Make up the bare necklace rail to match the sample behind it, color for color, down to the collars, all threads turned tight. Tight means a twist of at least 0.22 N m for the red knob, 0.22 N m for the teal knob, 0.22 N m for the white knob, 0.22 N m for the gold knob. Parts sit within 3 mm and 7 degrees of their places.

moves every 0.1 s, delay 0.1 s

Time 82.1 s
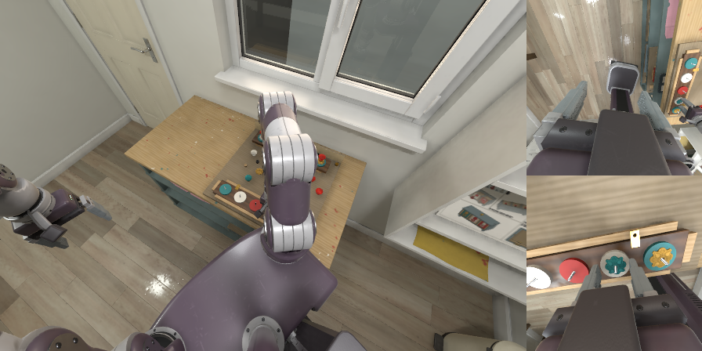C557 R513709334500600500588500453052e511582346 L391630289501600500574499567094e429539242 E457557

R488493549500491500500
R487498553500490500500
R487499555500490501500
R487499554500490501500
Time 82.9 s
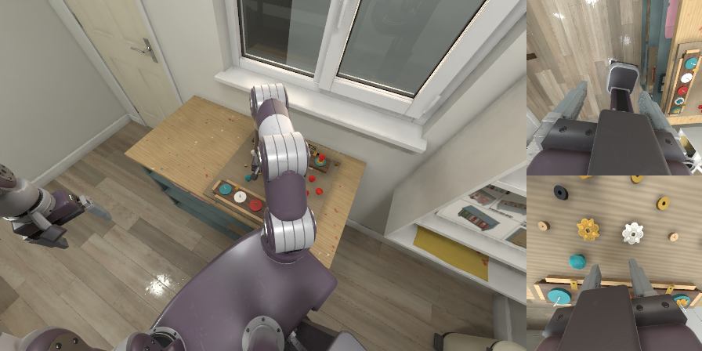C557 R503707379500600500598499479052e506585353 L391630288501600500574499567094e429539242 E457557

R490499540501492501500
R493499528501495500500
R497499515501497500500
hold
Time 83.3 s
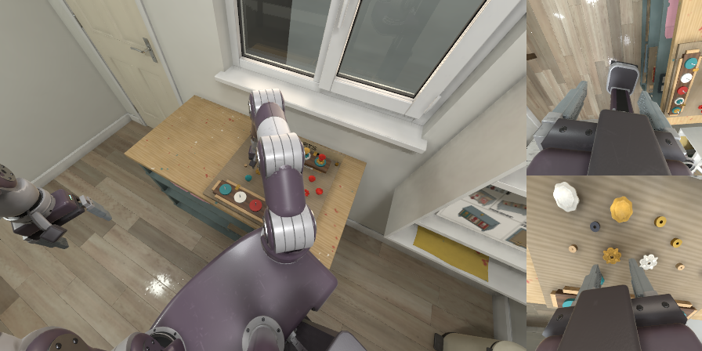C557 R500707392500600499599500487052e505590356 L391630288501600500574499567094e429539242 E457557

hold
hold
R500499499
hold
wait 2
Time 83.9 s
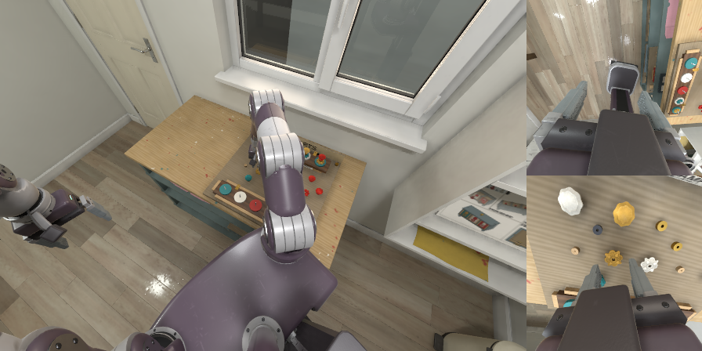C557 R500707392500600500599500488052e505590356 L391630288501600500574499567094e429539242 E457557

hold
R499507498
R498516497500501500500
R499522497
R500522499
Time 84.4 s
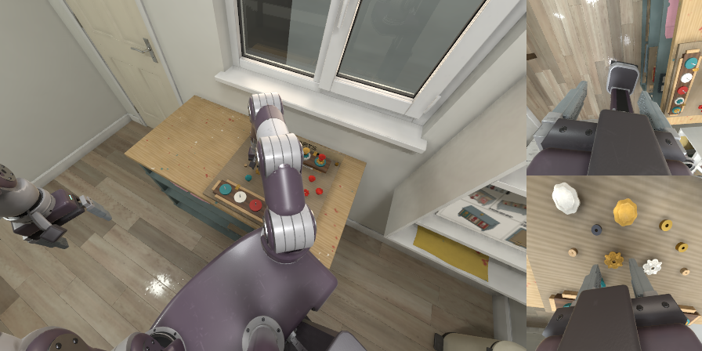C557 R499713391500600499599500487052e504595358 L391630288501600500574499567094e429539242 E457557

R500517499
R500511499
R500504499
hold
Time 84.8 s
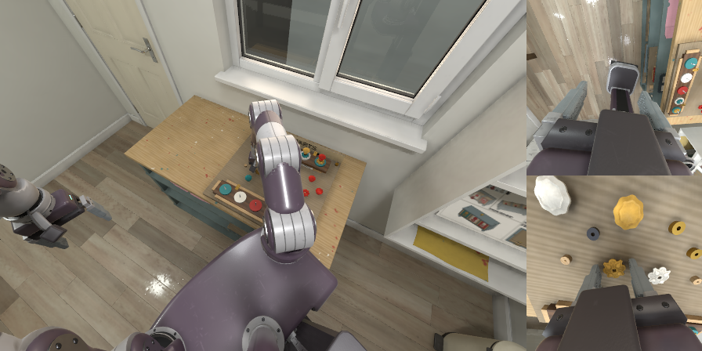C557 R499719391500600500599500487052e504600358 L391630288501600500574499567094e429539242 E457557

hold
R500491499
R500484499
R500477499
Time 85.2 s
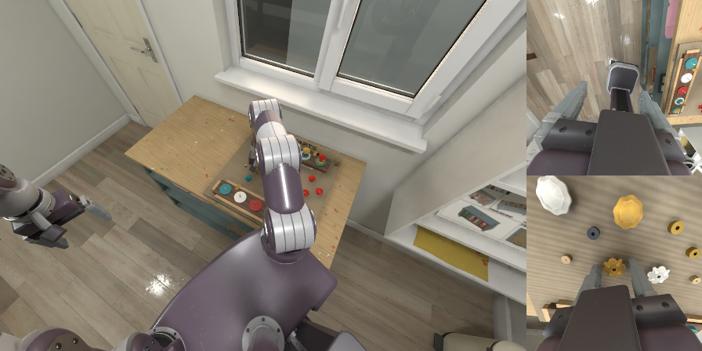C557 R499716391500600500599500487052e504597358 L391630288501600500574500567094e429539242 E457557

R500474498
R500478498
R500485498
hold
